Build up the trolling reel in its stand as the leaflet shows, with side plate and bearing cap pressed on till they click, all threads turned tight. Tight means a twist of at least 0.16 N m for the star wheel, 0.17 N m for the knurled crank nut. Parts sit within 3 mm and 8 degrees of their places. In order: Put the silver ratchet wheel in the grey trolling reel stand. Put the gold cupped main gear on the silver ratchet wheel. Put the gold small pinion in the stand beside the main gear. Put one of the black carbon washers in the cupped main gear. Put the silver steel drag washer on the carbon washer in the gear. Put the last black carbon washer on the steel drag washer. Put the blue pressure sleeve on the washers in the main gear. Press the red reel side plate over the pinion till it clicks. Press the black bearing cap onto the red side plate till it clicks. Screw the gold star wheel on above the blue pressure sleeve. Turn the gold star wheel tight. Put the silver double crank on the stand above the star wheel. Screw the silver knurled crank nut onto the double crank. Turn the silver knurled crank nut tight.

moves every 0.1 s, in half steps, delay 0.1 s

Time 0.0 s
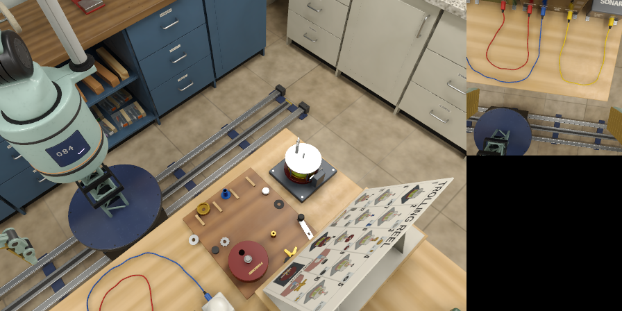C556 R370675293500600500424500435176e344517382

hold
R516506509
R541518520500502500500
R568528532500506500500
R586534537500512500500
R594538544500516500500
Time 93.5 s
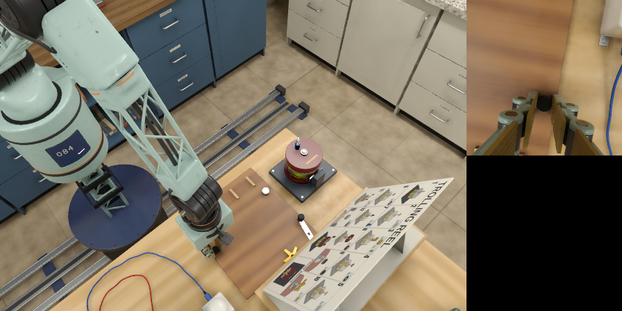C556 R472755339500600500423500436021e429566372

hold
R500474500
R502448502
R511428513
R527428524
R546432541
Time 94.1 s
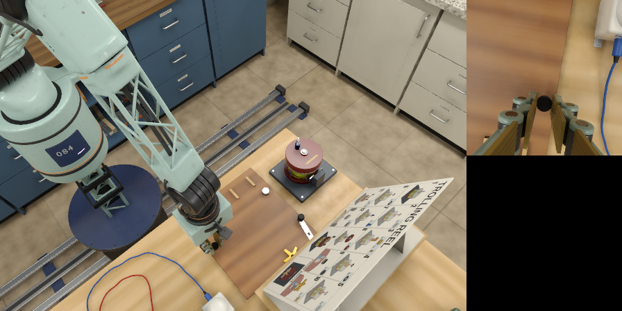C556 R474744341501600499423500436021e424557378

R561436556
R572446564
R576456569
R578462571
R580466573
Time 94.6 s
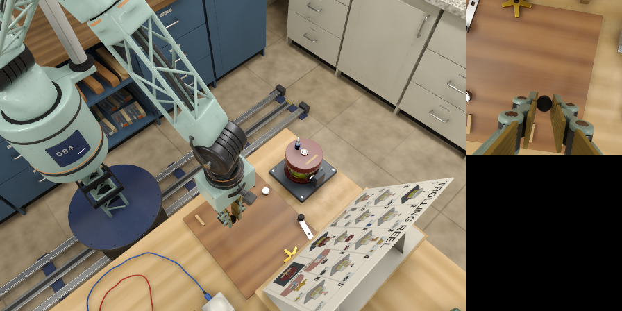C556 R491729357499600499423499436021e428552395

R580470573
R580472573
R582474573
R580476573
R582480573
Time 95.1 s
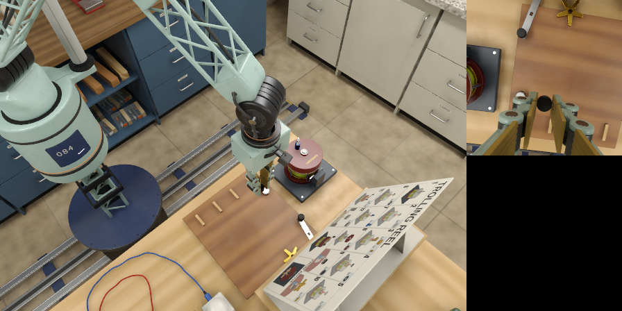C556 R510721375499600499423498436021e434553406

R582482573
R582484573
R580488573
R574490568
R569496562
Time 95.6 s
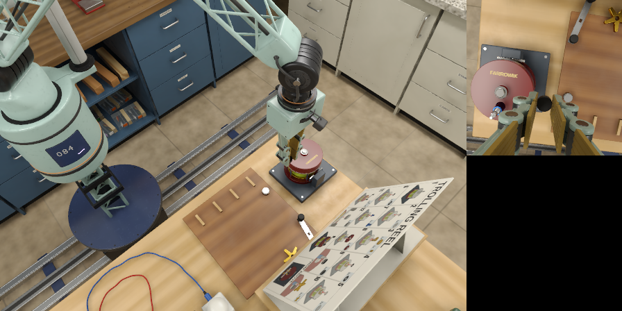C556 R531716395498600499423498436021e444558419

R551506547
R534516530
R517528513
R506536502
R500532498
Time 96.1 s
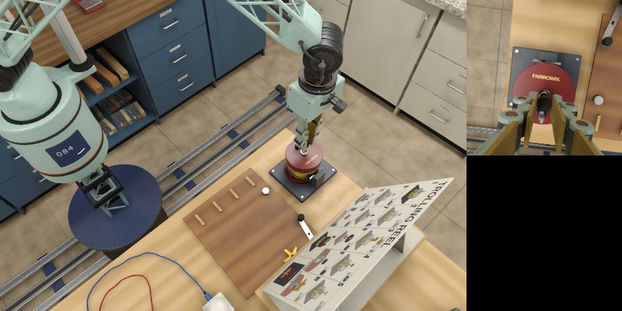C556 R543719407499600499423499436021e451565425

R498522500
R498512500
R500506500
hold
hold
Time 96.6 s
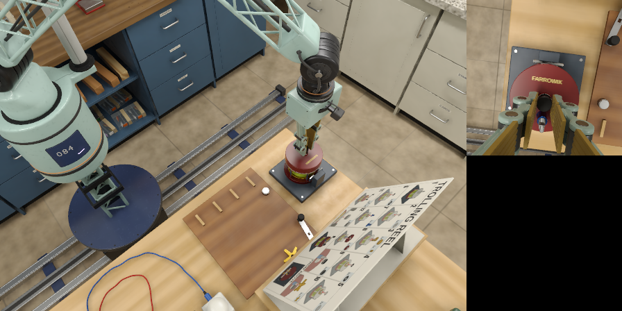C556 R543724406500600500423500436021e452567425

hold
R498502500
R498506500
R500508500
R500508500
R500506500
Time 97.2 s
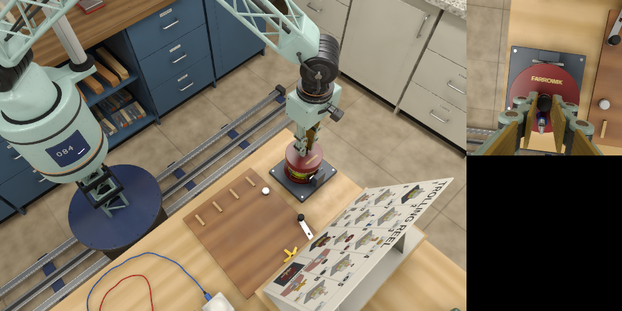C556 R543726406500600500423500436021e453568425

R500502500
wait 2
R500504500
R500510500
R500512500
R500516500
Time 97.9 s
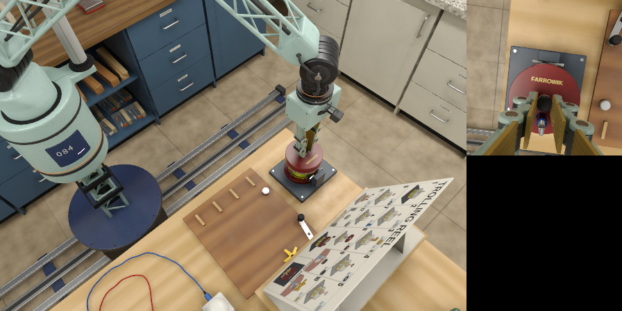C556 R543726406500600500423500436021e453568424

hold
hold
R500510500
R500506500
R500500500
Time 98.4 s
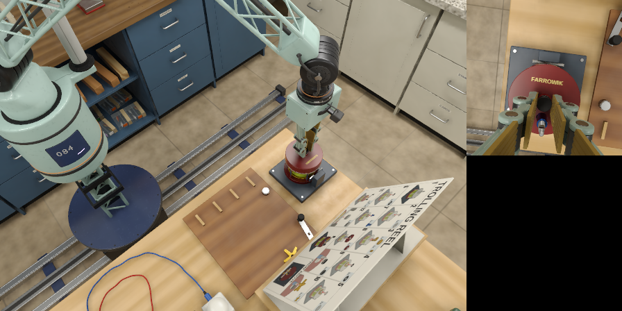C556 R543726406500600500424499436021e453568424

R500496500
hold
hold
R500494500500500500510
R500494500500500500508
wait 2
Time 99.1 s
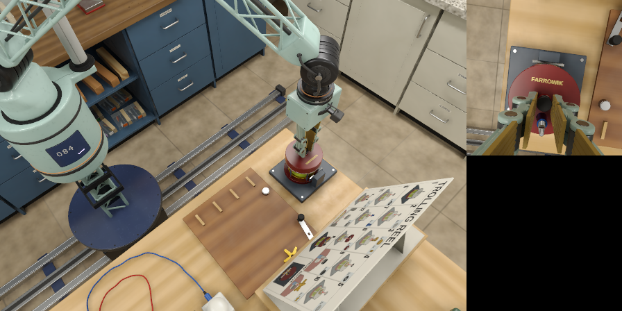C556 R543726406500600500424500436028e453568424

hold
hold
hold
hold
R500480500
R498460500
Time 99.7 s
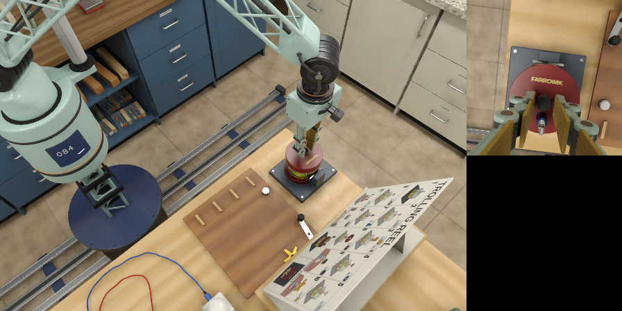C556 R543724406500600500424500436029e452567425

R494450492
R491458475500498498500
R485468447498498498500
R474478424496496498500
R471494408496496496500
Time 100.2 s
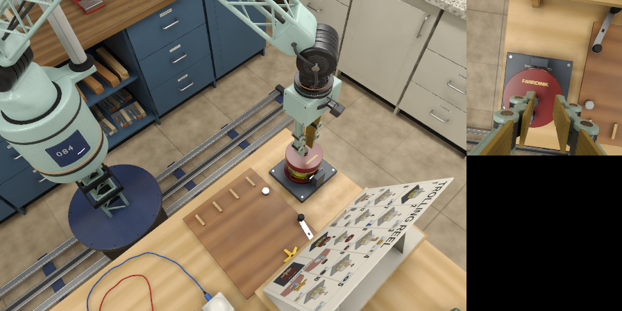C556 R540714396502600498425500434029e446560420

R468502400496494496540
R466508398494494496540
R468514400492494496540
R468520402490496493540
R470522402490496493500
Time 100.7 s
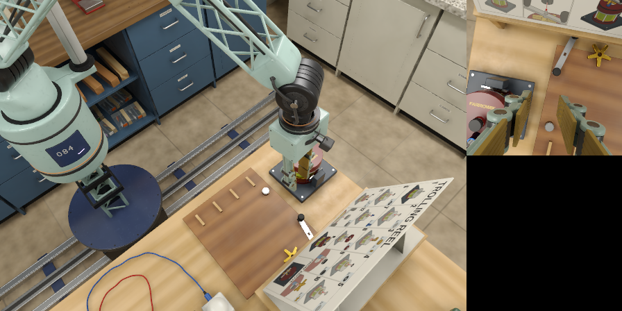C556 R533716372506600495428501430048e441559409

R470526402492494496500
R472530402492494496500
R473536408492496496500
R477542417492498496500
R486550435494498498500
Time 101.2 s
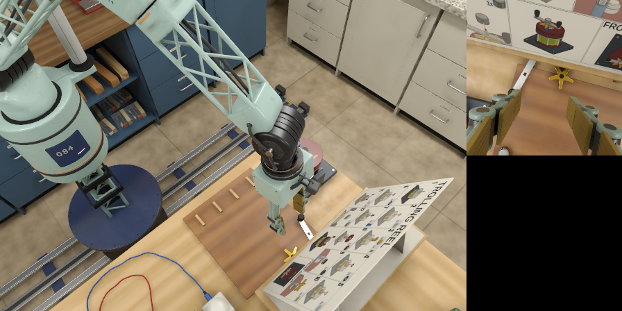C556 R526724346512599491431501427070e437561394

R493556455
R503566476
R507572488
R508564492
R506548496
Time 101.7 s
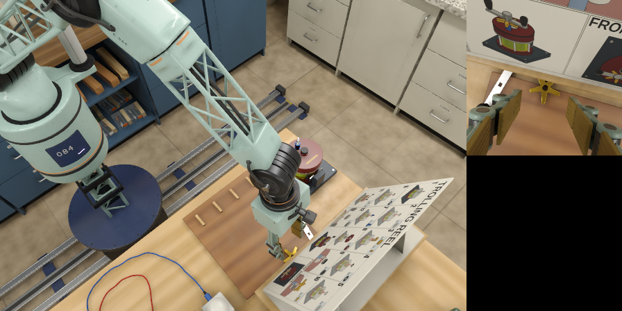C556 R525741337512599490432501427070e442572385

R504528498
R502520500
R502510500498500498500
R500504500
hold
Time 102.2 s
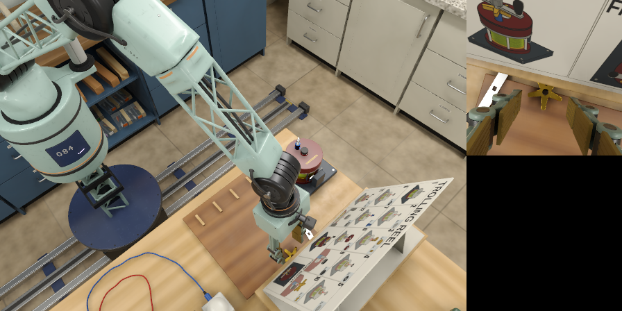C556 R526747336513599489432500427070e445578384

R500500500
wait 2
R502512498
R504524496
R504532496
R502528498
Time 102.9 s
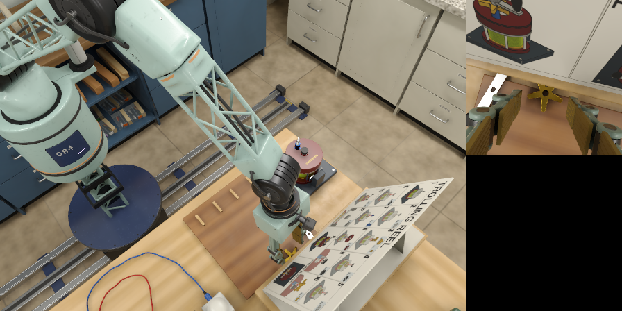C556 R527750336513599489432500427070e446579383

R502520498498500500500
R502512498
R500506500
hold
hold
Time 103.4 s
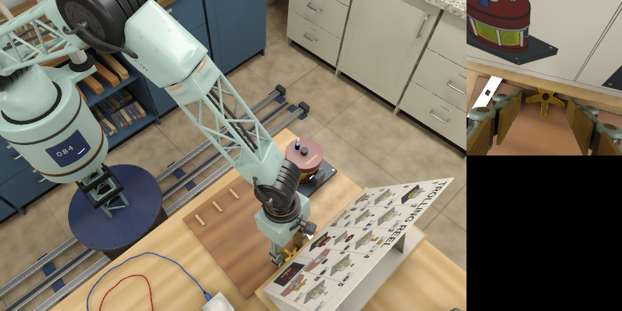C556 R527755335512599488432500427070e448583383

R500500500500500500470
hold
hold
hold
hold
